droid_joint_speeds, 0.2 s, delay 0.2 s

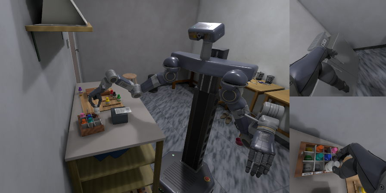R joints 51 60 -43 84 17 -98 41, 556 -453 150, 1 -1 -100, 68 -73 1, 13, tips 15 33 124, 24 59 125, 6 61 125, -10 42 56, -22 42 51. L joints 99 37 -42 129 56 -99 -5, 341 419 172, 20 4 -98, -96 -17 -20, 96, tips 15 12 123, 21 -106 124, 4 -106 125, -13 -107 122, -28 -104 102. Torso joints 519. Base. Camera 975 439 680, -63 -64 -44, -72 69 3

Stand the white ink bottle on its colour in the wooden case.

[-0.19, -0.09, -0.07, -0.08, -0.07, 0.10, 0.15, 1.00, 0.000, 0.000, 0.000, 0.000, 0.000, 0.000, 0.000, 0.000, 0.000, 0.000, 0.000, 0.000, 0.000, 0.000, 0.000, 0.00, 0.00, 0.00, 0.00, 0.00, 0.00, 0.00, 0.00, 0.000, 0.000, 0.000, 0.000, 0.000, 0.000, 0.000, 0.000, 0.000, 0.000, 0.000, 0.000, 0.000, 0.000, 0.000, -0.001, 0.000, 0.000, 0.00]
